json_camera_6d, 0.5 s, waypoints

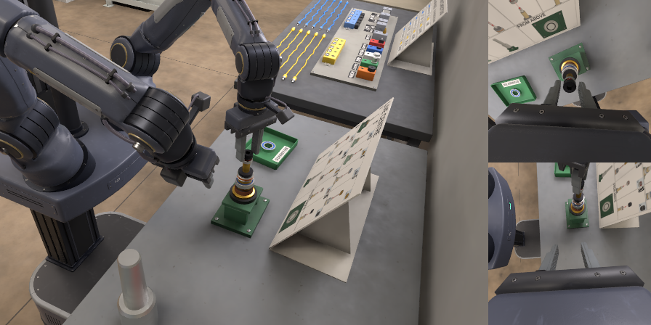R -92 28 728, 12 38 92, 92 30 -24, 44. L 9 -25 883, -8 76 64, -77 37 -53, 35. Base. Camera 747, 8 -77 -64
{"right": {"position": [-0.092, 0.028, 0.728], "rotation": [0.371, -0.875, 0.312, 0.921, 0.304, -0.243], "gripper": 0.044}, "left": {"position": [0.009, -0.025, 0.883], "rotation": [0.639, 0.533, -0.554, -0.765, 0.367, -0.529], "gripper": 0.035}, "base": [0.000, 0.000, 0.000]}

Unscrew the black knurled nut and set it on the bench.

{"right": {"position": [-0.092, 0.028, 0.727], "rotation": [0.363, -0.877, 0.315, 0.924, 0.296, -0.240], "gripper": 0.044}, "left": {"position": [0.009, -0.025, 0.884], "rotation": [0.694, 0.505, -0.512, -0.715, 0.406, -0.569], "gripper": 0.000}, "base": [0.000, 0.000, 0.001]}
